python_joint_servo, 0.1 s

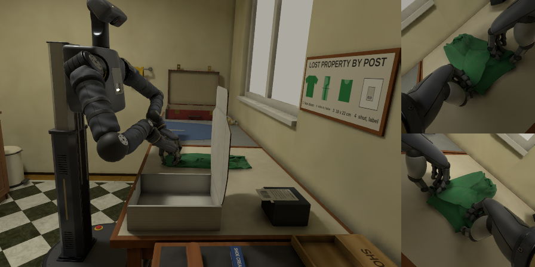R joints 34 36 -84 126 0 -71 75, 358 -16 17, 3 16 -99, 94 33 9, 24, tips 15 28 124, 21 67 126, 4 68 125, -12 66 122, -28 69 109. L joints 42 54 -96 133 -4 -65 91, 351 117 16, 5 -15 -99, -98 20 -8, 10, tips 16 -40 120, 21 -63 124, 4 -68 124, -12 -66 122, -28 -68 109. Torso joints 688. Base. Camera 495 -1186 442, 0 97 -23, 100 1 5
right.servo_j([0.591, 0.635, -1.471, 2.205, 0.002, -1.234, 1.302])
right.gripper.move(0.024)
right.move_thumb(0.015, 0.028, 0.124)
right.move_index(0.021, 0.067, 0.126)
right.move_middle(0.004, 0.068, 0.125)
right.move_ring(-0.012, 0.066, 0.122)
right.move_little(-0.028, 0.069, 0.109)
left.servo_j([0.741, 0.947, -1.678, 2.324, -0.068, -1.137, 1.580])
left.gripper.move(0.010)
left.move_thumb(0.016, -0.040, 0.120)
left.move_index(0.021, -0.063, 0.124)
left.move_middle(0.004, -0.068, 0.124)
left.move_ring(-0.012, -0.066, 0.122)
left.move_little(-0.028, -0.068, 0.109)
torso.move(0.688)
base.move(0.000, 0.000, 0.000)

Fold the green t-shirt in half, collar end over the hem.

right.servo_j([0.588, 0.636, -1.472, 2.197, 0.007, -1.228, 1.303])
right.gripper.move(0.031)
right.move_thumb(0.015, 0.024, 0.125)
right.move_index(0.021, 0.069, 0.126)
right.move_middle(0.004, 0.069, 0.126)
right.move_ring(-0.012, 0.071, 0.122)
right.move_little(-0.028, 0.071, 0.109)
left.servo_j([0.741, 0.946, -1.679, 2.321, -0.066, -1.133, 1.580])
left.gripper.move(0.002)
left.move_thumb(0.017, -0.043, 0.119)
left.move_index(0.021, -0.059, 0.122)
left.move_middle(0.004, -0.064, 0.123)
left.move_ring(-0.012, -0.064, 0.122)
left.move_little(-0.028, -0.066, 0.109)
